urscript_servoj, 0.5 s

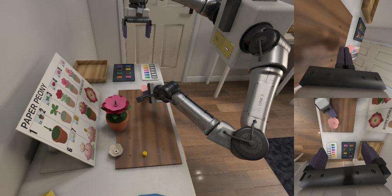R joints 105 12 -88 83 -75 85 -31, 533 49 1156, 4 19 -98, 97 22 8, 94. L joints 32 52 -48 120 61 -45 -111, 484 156 901, 45 -66 -61, 9 -64 76, 1. Torso joints 404. Camera 559 772 1441, -9 -73 -68, -100 8 4
servoj([1.8340, 0.2110, -1.5354, 1.4549, -1.3026, 1.4897, -0.5361]) # right
rq_move(0) # right
servoj([0.5498, 0.8992, -0.8388, 2.0878, 1.0561, -0.7868, -1.9355]) # left
rq_move(253) # left
set_torso([0.404])

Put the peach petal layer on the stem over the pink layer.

servoj([0.5542, 0.9557, -0.6710, 2.2342, 0.8648, -0.9845, -1.5235]) # left
rq_move(254) # left
